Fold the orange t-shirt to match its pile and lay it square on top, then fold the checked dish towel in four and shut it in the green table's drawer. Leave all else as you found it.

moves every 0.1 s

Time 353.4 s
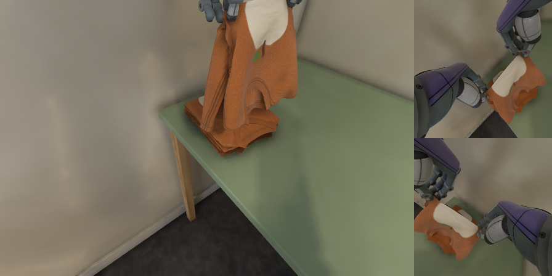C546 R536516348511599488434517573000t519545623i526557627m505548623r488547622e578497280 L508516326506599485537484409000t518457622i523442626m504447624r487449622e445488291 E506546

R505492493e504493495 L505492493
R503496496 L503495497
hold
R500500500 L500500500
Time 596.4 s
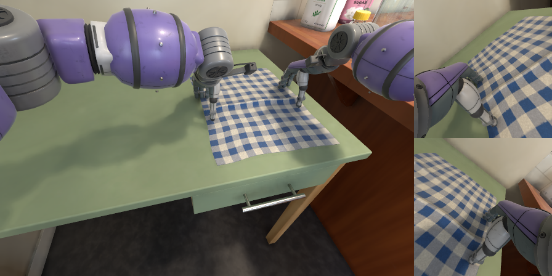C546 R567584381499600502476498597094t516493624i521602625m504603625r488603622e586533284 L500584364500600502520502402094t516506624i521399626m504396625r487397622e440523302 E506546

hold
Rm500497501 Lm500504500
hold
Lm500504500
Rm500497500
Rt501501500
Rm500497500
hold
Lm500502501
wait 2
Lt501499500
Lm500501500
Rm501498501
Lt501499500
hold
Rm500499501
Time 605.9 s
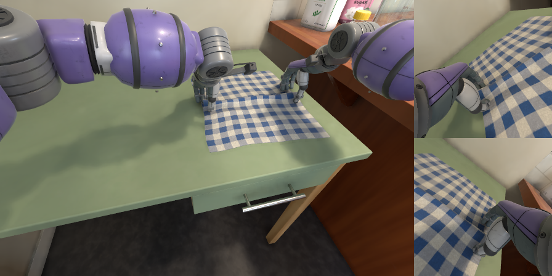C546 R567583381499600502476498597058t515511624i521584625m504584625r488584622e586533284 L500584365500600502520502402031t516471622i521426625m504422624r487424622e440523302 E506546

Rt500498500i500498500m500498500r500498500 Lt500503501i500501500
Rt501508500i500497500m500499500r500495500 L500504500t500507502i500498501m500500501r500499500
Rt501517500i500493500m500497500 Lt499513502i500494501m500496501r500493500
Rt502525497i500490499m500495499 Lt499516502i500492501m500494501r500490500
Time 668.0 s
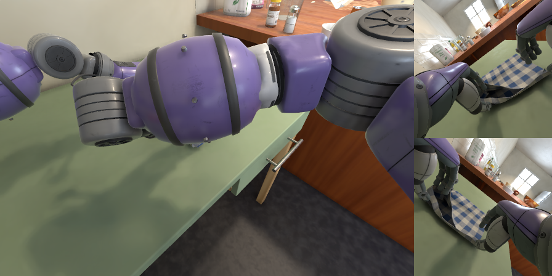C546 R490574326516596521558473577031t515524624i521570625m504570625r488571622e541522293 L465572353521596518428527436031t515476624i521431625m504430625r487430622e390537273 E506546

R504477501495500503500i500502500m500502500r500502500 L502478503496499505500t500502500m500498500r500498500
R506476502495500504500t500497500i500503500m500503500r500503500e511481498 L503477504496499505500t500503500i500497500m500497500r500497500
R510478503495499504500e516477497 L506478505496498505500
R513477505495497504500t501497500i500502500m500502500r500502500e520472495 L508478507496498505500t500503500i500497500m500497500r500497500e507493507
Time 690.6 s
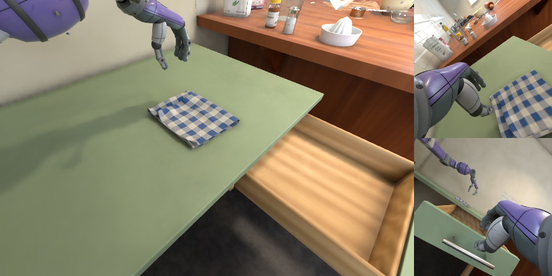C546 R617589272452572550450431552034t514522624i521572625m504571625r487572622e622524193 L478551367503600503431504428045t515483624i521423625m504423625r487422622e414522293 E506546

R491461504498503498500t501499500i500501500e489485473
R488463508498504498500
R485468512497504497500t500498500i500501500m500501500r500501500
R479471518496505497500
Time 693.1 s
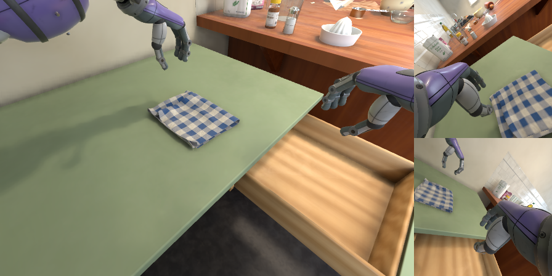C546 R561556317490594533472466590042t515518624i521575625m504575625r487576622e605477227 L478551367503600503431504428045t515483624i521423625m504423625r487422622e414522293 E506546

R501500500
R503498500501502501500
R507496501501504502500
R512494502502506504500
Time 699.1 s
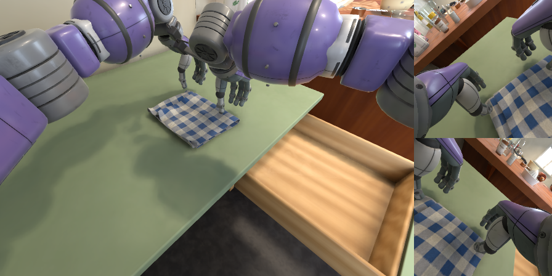C546 R514577355497600496560505580042t515518624i521575625m504575625r487576622e561522292 L488575381492599493425489435043t515482624i521424626m504424625r487424622e445529303 E506546

hold
R500500500
hold
R500501500 L499501500
R500504500 L499505500
R500507500 L500509500
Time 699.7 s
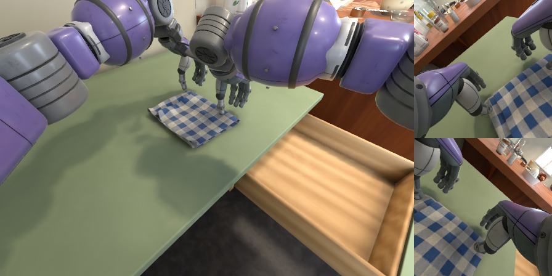C546 R514578355497600496560505580042t515518624i521575625m504575625r487576622e562523293 L487576381492599493425489435043t515482624i521424626m504424625r487424622e444530303 E506546

R500509500 L500512500
R500510500 L500512500
R499510500 L500512500
R499510500 L500511500
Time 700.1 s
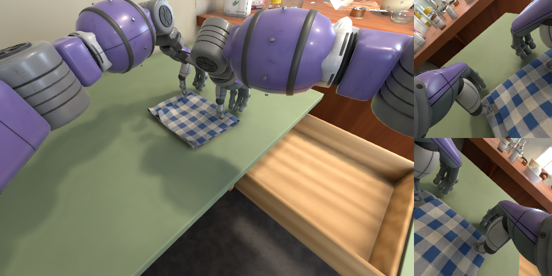C546 R514582355497600496560505580042t515518624i521575625m504575625r487576622e561525293 L488581381492599493425489435043t515482624i521424626m504424625r487424622e444533302 E506546

R500510500 L500511500
R500509500 L500511500
R500507499 L500508500
hold
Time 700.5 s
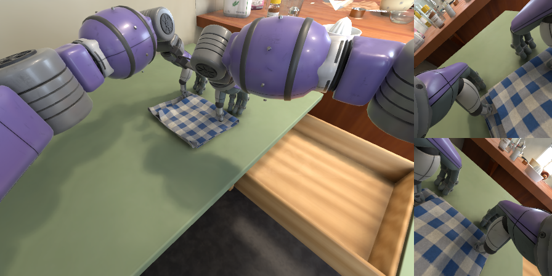C546 R513584356497600496560505580041t515518624i521575625m504575625r487576622e561527293 L488583381493600494425490435042t515482624i521425626m504424625r487424622e444535303 E506546

R500505500
Ri499500500 L499506499i500499500
R500504500 L499505499
L499504500i501498500
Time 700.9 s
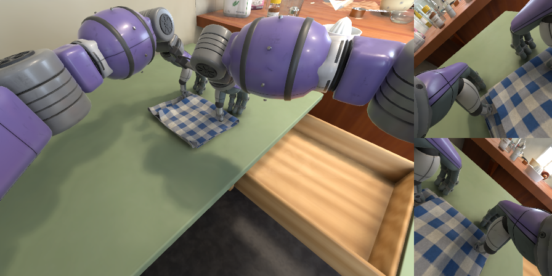C546 R513584355497600496560505580041t514518624i521575625m504575625r487576622e561527293 L488583381493600494425491435043t515482624i521425625m504424625r487424622e443535303 E506546

hold
R501503500t501500501
hold
Rt502500501i500500501
hold
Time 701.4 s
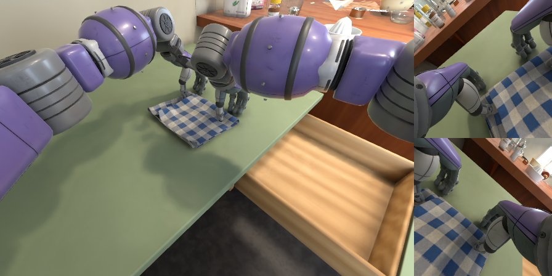C546 R513583355497600496560505580041t515519625i521575625m504575625r487576622e561527293 L488583381493600494425491435043t515482624i521425625m504424625r487424622e444535303 E506546

hold
Li500498500
hold
Rt501499499
Li499498501
Rt501501499i500499499m500499500r500498500 Lt500498500i500501501m500502500r500502500
R500504499t501502500 L499503499t500496500i500501500m500501500r500505500
R499503498i500497499m500498500r500497500 Lt500489499i500505500m500503500r500505500
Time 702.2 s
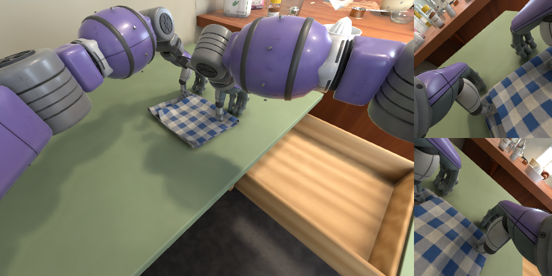C546 R514584355497600496560505580041t515519624i521575625m504574625r487574622e561527293 L487583381493600494425490435039t515479624i521425625m504425625r487427622e444535302 E506546

Rt500502500i500498500m500499500r500495500 L498503498500500500500t501482496i500510498m501505499r500504500
R499502499500501499500t500509499i500495500m500498500 Lt501483496i500512498m501506499r500503500
R499502499t501517497i500491499m500496499r500496500 Lt501485496i500511498m500507499r500504500
R499502499t501518496i500490498m500495499 L499502499r500504500
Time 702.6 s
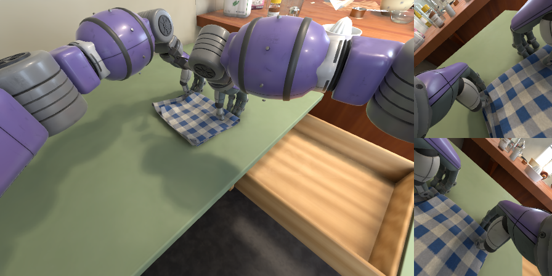C546 R513584355498600496560504580029t515526623i521569625m504571625r487569622e561527293 L487584381493600494425491435013t516462620i521436624m504432624r487431622e442535302 E506546

R500502499500500500500t502519495i500489497m500493498r500496500 Lt500495499i500505499m500505499r500505500
Rt501515495i500490497m500492498r500496500 L498502499t500498500m500504500r500505500
R499502499t501511497i500492498m500493499r500495500 Lt500499501i499504500m500503500
Rt500507498i499493499m500495500r500496500 L498502499t500497500i499505500m500503500r500503500
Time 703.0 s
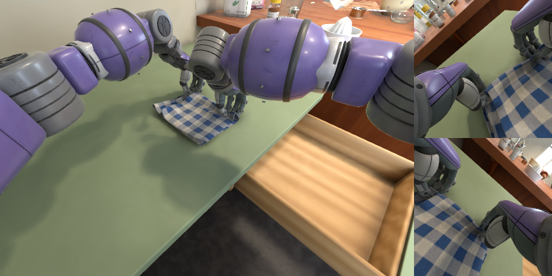C546 R513584354498600496560504580002t517544619i521560623m504562623r487563622e561527293 L487584380493600494425491435009t516461621i521438624m504436624r487438622e441535302 E506546

R499502498m500496500r500496500 Lt500495499i500505499m500503500r500502500
Rt500505499i500492499m500496500r500496500 L498503499t500493498i500507498m500504499r500503500
R499502499t500505499r500496500 L498503499t500494498m500504499
R498503499m500496499r500496500 L498503499t500492497i500507498m500504499r500502500
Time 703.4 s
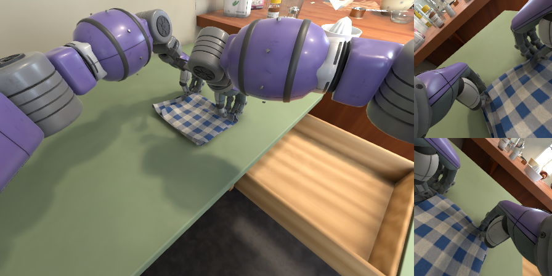C546 R513584354498600497560504580001t517543620i521559624m504560624r487559622e561527293 L486584380493600494425491435008t516461622i521439624m504437624r487441622e440536302 E506546

R498503498t500504499m500496499 L498503499t501488495i500510497m500506498
Rt500506498i499492497m500496499r500498500 L498503499t501486494
R499503498t500508497i499491497m500496499 L497502499t502485494i499511497m501506498r500501500
Rt500510496i499489496m500495498r500499500 L497503499t502485494
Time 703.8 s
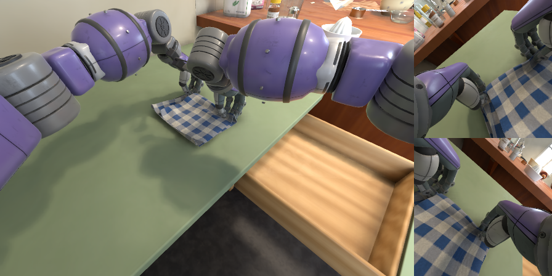C546 R512584353498600497560504580001t517543620i521559624m504559624r487556622e561527293 L486584379493600494425491435002t515457621i521441624m504441623r487442622e439536302 E506546

R498502498t501512495i500488496m501494498 Lt502486495i499510497m500505499r500501500
Rt501513495i500487496r500499500 L498503499i499511496m500505499r500502500
R499503499r500498500 Lt502486494i499512496
Rt500514494i499487495m500494498 L498503500t503485494r500502500
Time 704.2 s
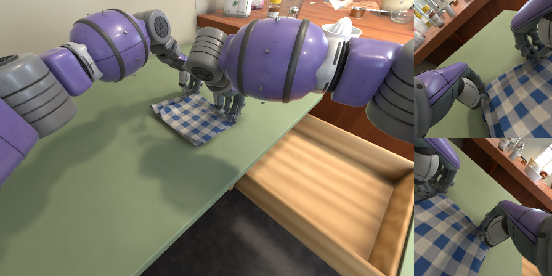C546 R512584353498600497560504580000t517544621i522558625m504558624r487555622e561527293 L486584379493600494425491435000t515457621i521441624m504442624r487444622e438536302 E506546

Ri498486495m500493498 Li499513496m500505499
R499503499r500499500 Lm500505498r500501500
Lt503484493m500506498r500501500
Rt501515494r500498500 Li499514495r500502500
R500503500i500485494m500494497 Lt503483493
L499503500
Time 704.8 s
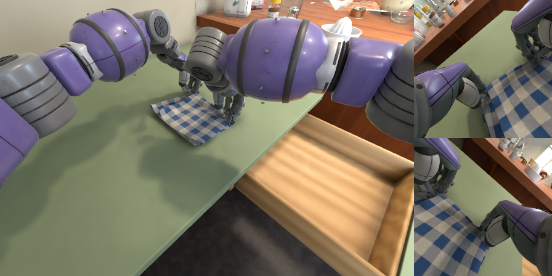C546 R512584353498600497560504580000t517544621i520558625m504557625r487553622e561527293 L486584379493600494425491435000t515457622i520441625m504443624r487446622e438536302 E506546

Rt501516493m500493497 Lm501506498
hold
Lt503482492
Li500515494r500501500
L499503501
hold
Li499515495m500507497
R500502500
R500500500 L499501500
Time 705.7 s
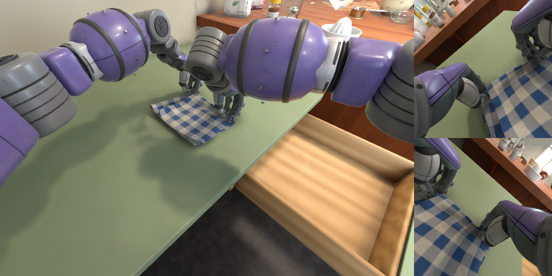C546 R512584353498600497560504580000t517544621i521558625m504557625r487553622e561527293 L486583379493600494425491435000t515457622i521442625m504443625r487447622e438536302 E506546

R500497500 L498498500500500499500
R500493499499500501500 L498494500501500498500t503481492
R499489499 L498491499502500498500i499515494m500507497
R499487499 L498488499502500498500r500501500
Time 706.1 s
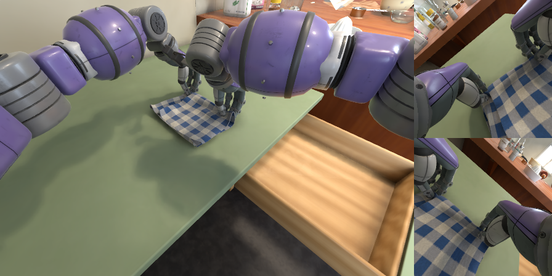C546 R512580352497600496560505580000t517544621i521558625m504557625r487552622e561526293 L485581379495600496425493435000t515457622i522442625m504443625r487448622e436535301 E506546

R498486498 L498486498502500498500
R497486497 L497486497
R496486496 L496486496501500499500
R495487496501500499500 L496486496
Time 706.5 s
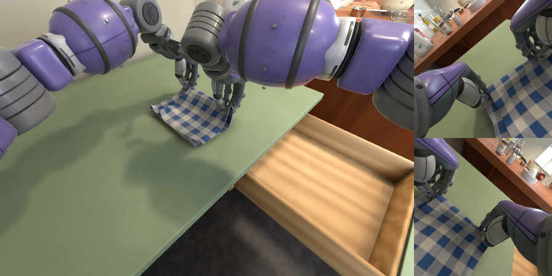C546 R510575351497600496560505580000t517544621i521558625m504557625r487552622e561523293 L484575378497600498425496434000t515457622i522442625m504443625r487448622e432534300 E506546

R495487495 L495487495500500499500
R495487495501500499500 L495487495500500499500
R495487495501500499500 L494487495
R495487495e497489499 L495487495501500499500
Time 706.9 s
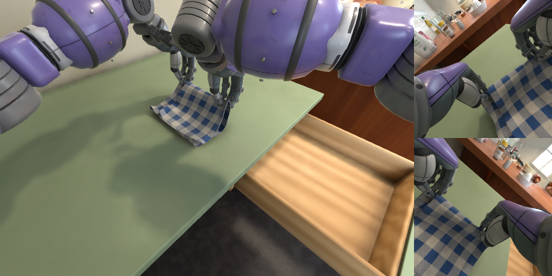C546 R508569349499600498560503580000t517544621i521558625m504557625r487552622e560520293 L482569375498600498425497434000t515457622i522442625m504443625r487448622e428532299 E506546

R494487494501500499500 L494487495
R494487494 L494487494
R494488494 L494488494
R495488495 L495488495500500499500
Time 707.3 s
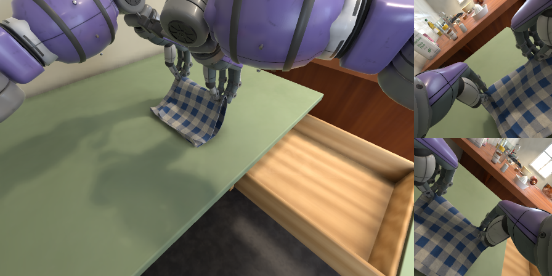C546 R506565347499600498560502580000t517544621i521558625m504557625r487552622e558517292 L480565374498600499425498434000t515457622i522442625m504443625r487448622e424530298 E506546

R495488495501500500500 L495487495
R495487494 L494487494
R494487494 L494488494
R494488494 L494488495e492491496
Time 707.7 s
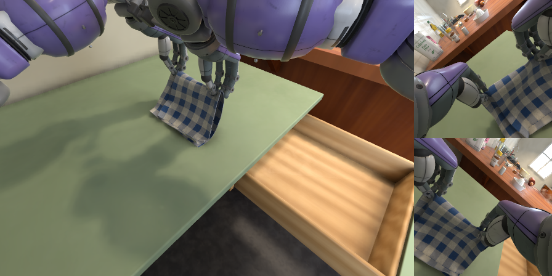C546 R504559345499600499560501580000t517544621i521558625m504557625r487552622e557514292 L477559371499600499425499434000t515457622i522442625m504443625r487448622e421529297 E506546

R494488495500500499500 L494487495500500499500e492493496
R495487495e496488498 L495487495e493493497
R496486496e497485497 L496487495500500500500e495495497
R497487495e499486496 L497487495
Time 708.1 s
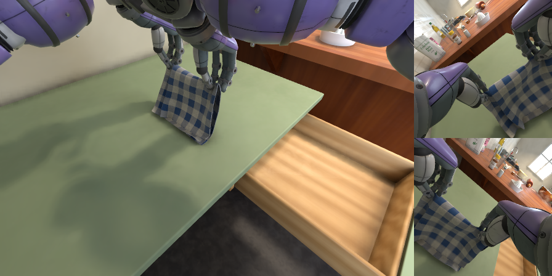C546 R502554342500600500560500580000t517544621i521558625m504557625r487552622e556510291 L475554369500600499425500434000t515457622i522442625m504443625r487448622e418526295 E506546

R497486495e498485496 L498486495
R498487495 L498487495
R498487495 L498486495
R499488495 L499488495
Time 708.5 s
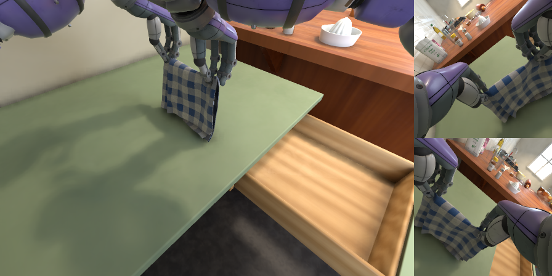C546 R501548340500600500560500580000t517544621i521558625m504557625r487552622e555506290 L474548367500600499425499434000t515457622i522442625m504443625r487448622e417523295 E506546

R499488495 L499488495
R500491496 L500491497
R500493498 L500494498
R501496499 L500497499
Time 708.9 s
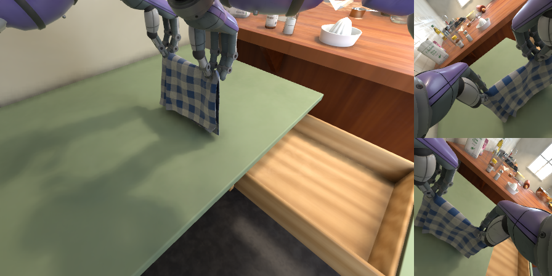C546 R501545339500600500560500580000t517544621i521558625m504557625r487552622e555504289 L474545365500600499425499434000t515457622i522442625m504443625r487448622e416522294 E506546

hold
R500500500
hold
hold
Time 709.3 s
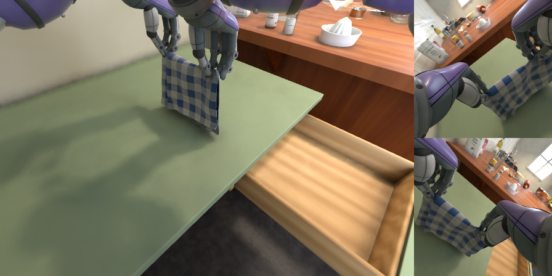C546 R501545339500600500560500580000t517544621i521558625m504557625r487552622e555503289 L474545365500600499425499434000t515457622i522442625m504443625r487448622e416522294 E506546

hold
hold
hold
hold
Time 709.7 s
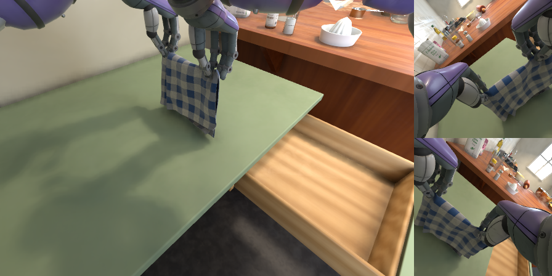C546 R501545339500600500560500580000t517544621i521558625m504557625r487552622e555503289 L474545365500600499425499434000t515457622i522442625m504443625r487448622e416522294 E506546

hold
hold
hold
hold
